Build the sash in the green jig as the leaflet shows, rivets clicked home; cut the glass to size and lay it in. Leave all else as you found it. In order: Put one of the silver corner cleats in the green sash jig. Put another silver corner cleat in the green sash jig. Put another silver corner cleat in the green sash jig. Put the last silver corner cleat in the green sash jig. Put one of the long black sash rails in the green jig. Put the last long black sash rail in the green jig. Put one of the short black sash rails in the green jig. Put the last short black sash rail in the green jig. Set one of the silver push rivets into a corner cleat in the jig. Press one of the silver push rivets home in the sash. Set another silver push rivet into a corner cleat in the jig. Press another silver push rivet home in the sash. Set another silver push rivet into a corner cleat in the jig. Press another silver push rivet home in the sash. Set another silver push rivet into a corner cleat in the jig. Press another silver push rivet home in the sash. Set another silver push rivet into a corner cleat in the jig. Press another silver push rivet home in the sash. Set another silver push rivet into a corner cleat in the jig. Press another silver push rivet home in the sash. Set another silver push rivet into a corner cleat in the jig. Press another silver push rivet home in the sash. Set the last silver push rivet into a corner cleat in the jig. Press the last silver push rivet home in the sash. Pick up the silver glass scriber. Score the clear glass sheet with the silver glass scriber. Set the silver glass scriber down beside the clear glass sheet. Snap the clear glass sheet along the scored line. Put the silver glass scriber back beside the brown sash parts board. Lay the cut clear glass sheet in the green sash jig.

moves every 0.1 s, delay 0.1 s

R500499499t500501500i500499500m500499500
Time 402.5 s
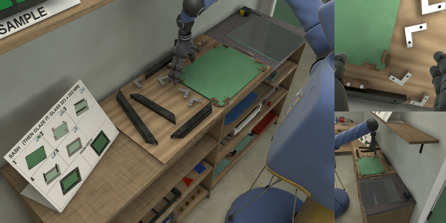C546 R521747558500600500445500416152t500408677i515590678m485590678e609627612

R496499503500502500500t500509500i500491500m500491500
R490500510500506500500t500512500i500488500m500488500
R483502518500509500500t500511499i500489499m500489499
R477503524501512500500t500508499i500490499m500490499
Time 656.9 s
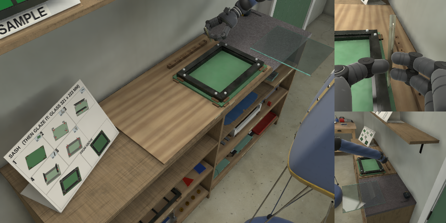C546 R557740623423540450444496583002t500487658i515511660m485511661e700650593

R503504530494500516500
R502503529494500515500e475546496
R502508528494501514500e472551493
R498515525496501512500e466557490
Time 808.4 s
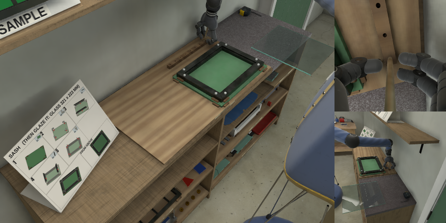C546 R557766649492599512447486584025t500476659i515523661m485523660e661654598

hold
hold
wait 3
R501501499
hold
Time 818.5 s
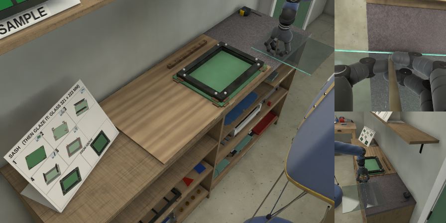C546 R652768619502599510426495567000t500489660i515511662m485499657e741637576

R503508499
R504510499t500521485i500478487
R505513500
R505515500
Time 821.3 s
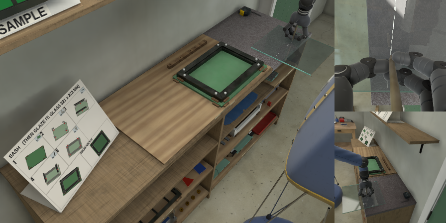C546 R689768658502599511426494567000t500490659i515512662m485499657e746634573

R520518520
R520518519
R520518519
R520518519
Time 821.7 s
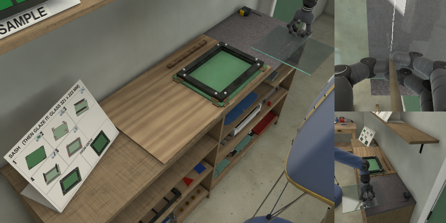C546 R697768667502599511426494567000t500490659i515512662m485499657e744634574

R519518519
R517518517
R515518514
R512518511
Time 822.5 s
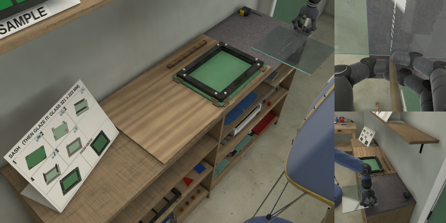C546 R706768676502599511426494567000t500490659i515512662m485499657e741636576

hold
hold
R502516501
R502513501
R501509500
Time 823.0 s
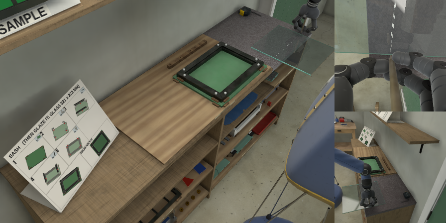C546 R706768677503599511426494567000t500490659i515512662m485499657e740636576

R500503499
R499498499
R497491498
R494478495t500518486m500493494
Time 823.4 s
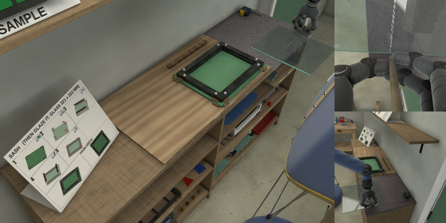C546 R706768678504599511426495567000t500490659i515512663m485500657e741636576

R490471493t500514489i500480488m500495496
R474477491500502500500t500511492i500483491m500498498
R458486490500503500500
R449494489500503501500t500513491i500482490m500497497
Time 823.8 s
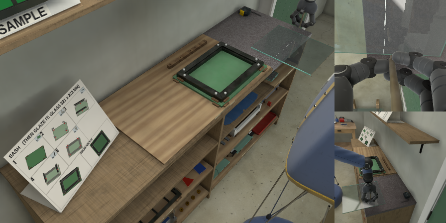C546 R695758674504599512427495568000t500490659i515512663m485500657e742634575

R448496489500503501500t500510493i500484492m500498499
R448496488500503501500t500509494i500485492m500499499
R448495488501503501500
R448495487501503501500t500509493
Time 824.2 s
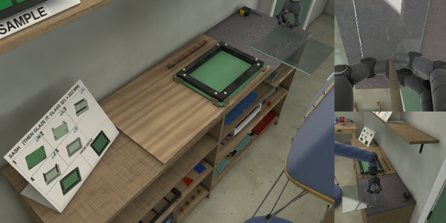C546 R675757671504599513430493571000t500490660i515512663m485501658e737636579

R449495487500503501500
R448495488500503502500
R448496488500503501500
R448495489501503501500
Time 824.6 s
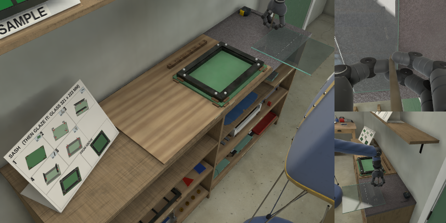C546 R649755666503599514434492575000t500490660i515512663m485501657e725641585

R447495488501502501500e469506514
R448495488500502501500e465506514
R446494488500503501500
R448496487501503501500
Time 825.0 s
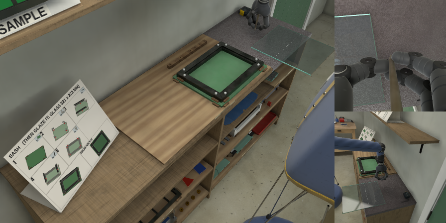C546 R628754662502599514437490577000t500490660i515511663m485501657e715642590

R449496487501503502500
R449495488500503501500
R449494488500503501500
R448495488501503501500
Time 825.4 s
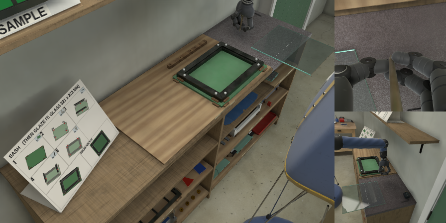C546 R605752658501599515441489580000t500490660i515511663m485501657e699646595

R449495488501503501500e457503508
R448495487501503501500e456496507
R448495488501503501500e456497505
R450500487501502501500e454498504
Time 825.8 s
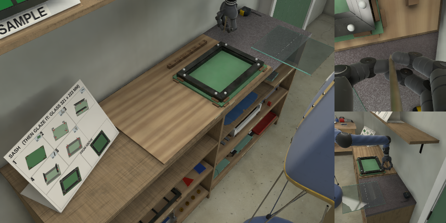C546 R582751653500599516445487582000t500490660i515511663m485501657e681646598

R452505486501501501500e456500502
R460508487e460503501
R469511488t500512492i500484491m500497498
R479508492t500510493i500485492m500499499
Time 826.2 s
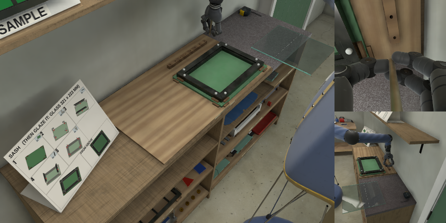C546 R561755648500599516446486583000t500490660i515512663m485501657e660646599

R488504494
R495501496
hold
hold
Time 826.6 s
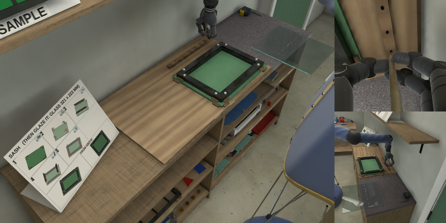C546 R557757647500599516446486583000t500490660i515512663m485501657e657647599

hold
hold
R501498498
R502498498
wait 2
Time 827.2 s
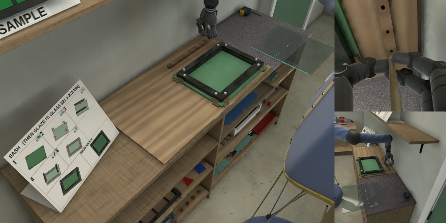C546 R558757647500599516446486583000t500490660i515512663m485501657e657647599

hold
R499502499
R497506500500501499500
R498508500
R499507500
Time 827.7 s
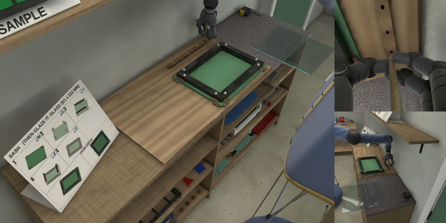C546 R557759647500599516447486583000t500490660i515512663m485501657e656648599

R500506500501500500500
R500505499
R500505499
R500505499
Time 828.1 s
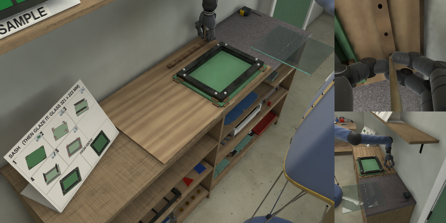C546 R557762648501599517447486584000t500490660i515512663m485501657e654650599

R501502499
hold
hold
hold
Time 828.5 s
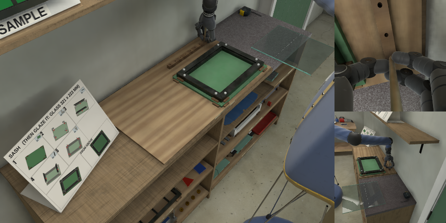C546 R557764648501599517447486584000t500490660i515512663m485501657e654651599

Rt500505496i500492496
Rt500500501i500499500m500499500
Rt500498500i500501500m500502500
Rt500497500i500503500m500503500
Rt500496499i500504499m500505500
Rt500493499i500506498m500511501
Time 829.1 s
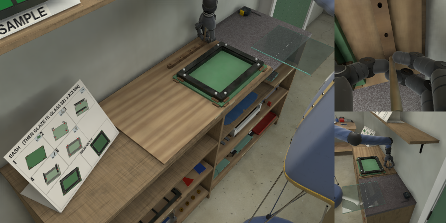C546 R557764648501599517447486584000t500487660i515514664m485503657e654651599

Rt500489500i500510498m500518502
Rt500492499i500507498
Ri500504498
Rm500504501
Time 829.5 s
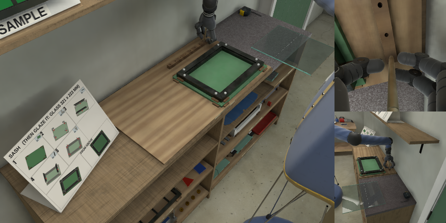C546 R557764648501599517447486584020t500477659i515522661m485518659e654651599

hold
hold
R500497499497499502500m500501500
R499494500493499507500
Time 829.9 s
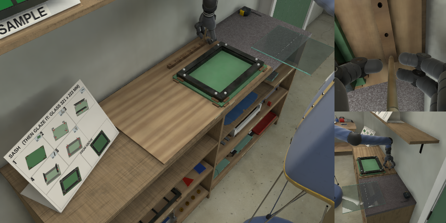C546 R557764648501599516447487584024t500476658i515523660m485522660e654651599

R500492499489498514500
R500493499486497520500e537505500
R501495498484497523500e540506498
R500496498484497525500
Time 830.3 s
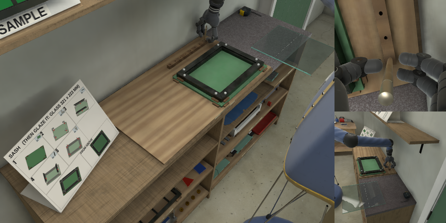C546 R556762647474597496447489584024t500476658i515523660m485522660e670652599

R499497498484497526500
R499496499484497526500
R500496498484496525500
R500497498484496526500
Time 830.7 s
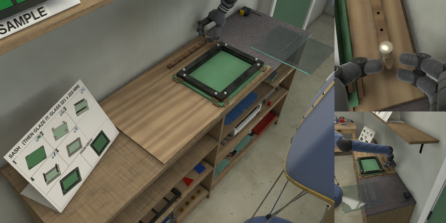C546 R554761646443578473446490584024t500476658i515523660m485522660e681658597

R501497499484497526500
R503498499483497526500
R503498499484497525500
R502499499484498525500
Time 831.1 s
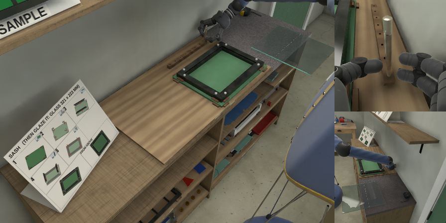C546 R554759646422544455446489583024t500476658i515523660m485522660e682670594

R502498499485498523500
R503499498488498519500
R502499498491499514500
R501499497494500510500
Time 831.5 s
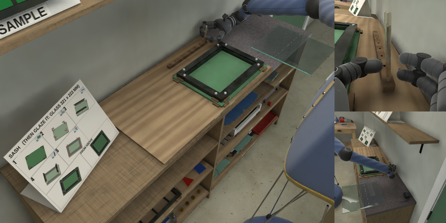C546 R554758647416516448446489583024t500476659i515523660m485522660e676682591

R501498497497500506500
R501498497
hold
hold
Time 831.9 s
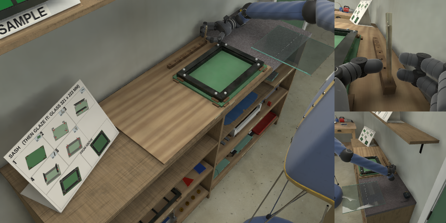C546 R554758646415508447447489584024t500476659i515523660m485522660e672687590

hold
hold
hold
R500497497
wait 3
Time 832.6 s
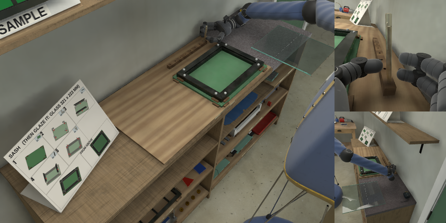C546 R554758646415508447447489584024t500476659i515523660m485522660e672687590

R502498498
R504498498
hold
R501498498
hold
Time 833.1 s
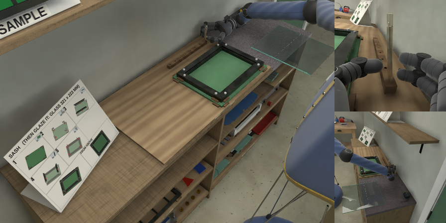C546 R555758646415508447447489584024t500476659i515523660m485522660e673687590

hold
Rt500504500i500496500m500496500
Rt500505500i500495500m500495500
Ri500495500
Rt500503500i500495500m500495500
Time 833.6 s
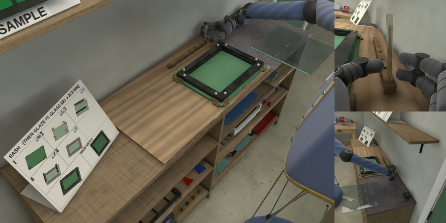C546 R555758646415508447447489584018t500479658i515520660m485520660e673687590

Rt500503500i500495500m500495500
Rt500503500i500495500m500495500
Rt500504500i500495500m500495500
Rt500504500i500495500m500495500
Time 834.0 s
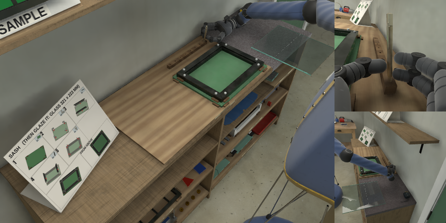C546 R555758646415508447447489584008t500483659i515514660m485513660e673687590

Rt500504500i500495500m500495500
Rt500499500i500498500m500499500
Rt500501498i500499499m500498498
Rt500504497i500498498m500496497
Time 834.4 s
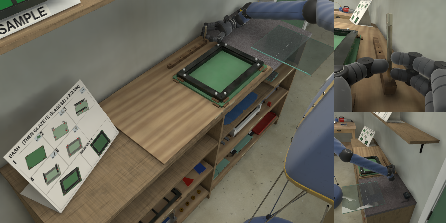C546 R555758646415508447447489584003t500485659i515510661m485511661e673687590

Rt500506496i500497497m500495497
R502496499t500505497
R503493499t500506497i500495498m500494497
R502487498
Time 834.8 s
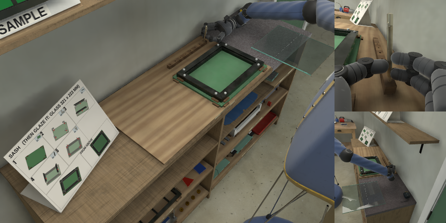C546 R555758647415508447447489584002t500486658i515510660m485511660e673687590

R501482497
R500477497
R500476497
R499480497
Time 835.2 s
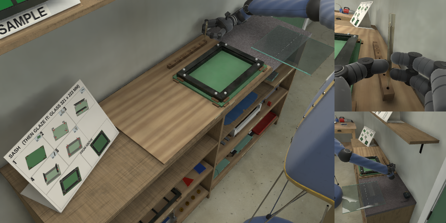C546 R555750646415508447447489584002t500486658i515510660m485510660e679683591

R499487497
R500492498
R501496498
R501498498
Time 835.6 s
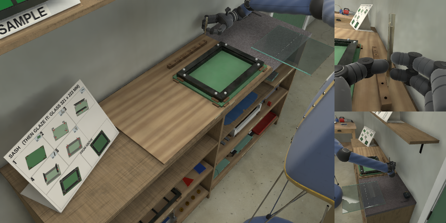C546 R555745646415508447447489584002t500486658i515510660m485510660e680682591

hold
R502497498
R511495499503500494500
R522492500506500487500
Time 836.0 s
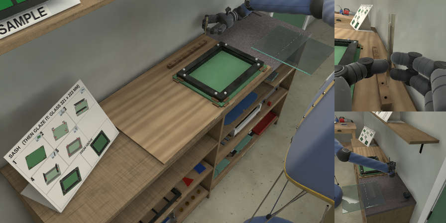C546 R557745647416511447446489584002t500486658i515510660m485510660e682680591

R530489501508501483500
R532489501509501481500
R533489501509500480500
R533490501510500480500
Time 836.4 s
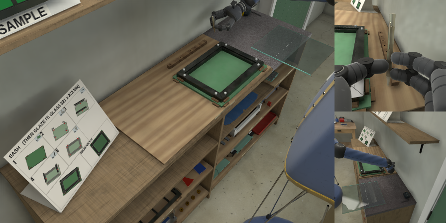C546 R570742648422540452445494584002t500486658i515510660m485510660e695662593

R533491502511500480500
R535491502514497481500
R536492503518492484500
R537495504521487486500
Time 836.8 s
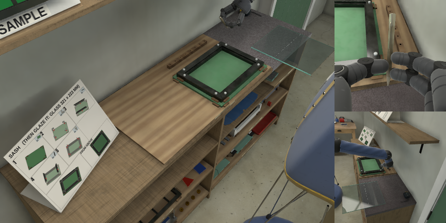C546 R584740649435564460443493582002t500486658i515510660m485510660e702651593

R533499505524479491500
R527503505525472497500e492490503
R522506506523468501500e488492504
R520508507522465503500
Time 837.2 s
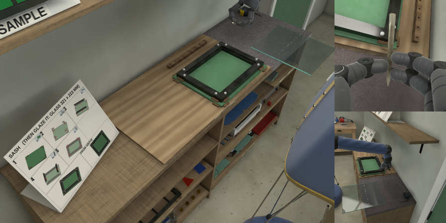C546 R599742652453582469419474552002t500486658i515510660m485510660e705644593

R519508506520464503500
R519508505519464502500
R519508505518463502500
R519508505517463502500
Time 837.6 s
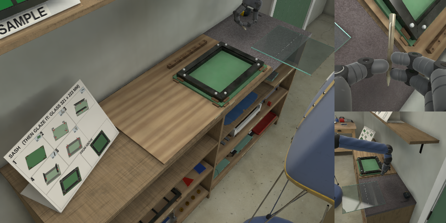C546 R609747656466590473409461486002t500486658i515510660m485510660e703641594

R518508506516463502500
R518508506514462501500e485496503
R519508505513462500500
R519507506512461500500
